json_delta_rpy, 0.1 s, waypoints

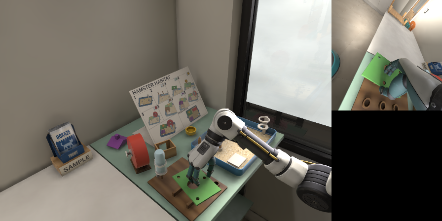R 501 -242 86, 0 -1 -100, 42 91 -1, 38, tips 15 20 124, 24 72 125, 7 72 125, -10 41 58, -21 40 52. Base. Camera 259 265 689, 52 -69 -50, -82 -56 -7

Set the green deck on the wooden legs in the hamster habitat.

{"arm": {"position": {"x": -46.9, "y": -20.0, "z": 30.0}, "rotation": {"roll": 0.4, "pitch": -0.1, "yaw": -14.0}, "grip": 0.25, "thumb": {"thumb_x": 1.0, "thumb_y": 26.0, "thumb_z": -7.0}, "index": {"index_x": -1.5, "index_y": -13.8, "index_z": -3.0}, "middle": {"middle_x": -0.6, "middle_y": -12.9, "middle_z": -4.0}, "ring": {"ring_x": 0.0, "ring_y": 0.5, "ring_z": -0.9}, "little": {"little_x": 0.2, "little_y": 0.5, "little_z": -0.4}}}
